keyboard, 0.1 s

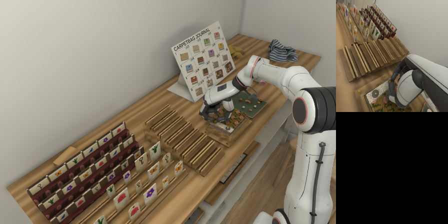R 181 770 838, 0 100 -2, -99 1 17, 0, tips 25 51 154, 26 82 156, 9 62 97, -14 57 86, -30 57 77. Base. Camera 1634, -2 65 76, 100 3 0

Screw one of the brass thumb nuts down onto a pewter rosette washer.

> d1 e8 middle 0 0 -1 ring -1 0 -1
